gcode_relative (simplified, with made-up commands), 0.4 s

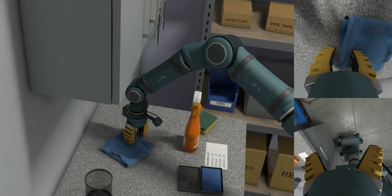R 459 75 248, 0 0 -100, 0 -100 0, 87. L 243 744 21, 0 0 -100, -91 41 0, 38. Camera -905 384 1058, 78 22 -59, 31 -95 5

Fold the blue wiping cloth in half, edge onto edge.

T2 G91 G1 X0.1 Y0.0 Z0.0 A0.0 B0.0 C0.0 S18.0
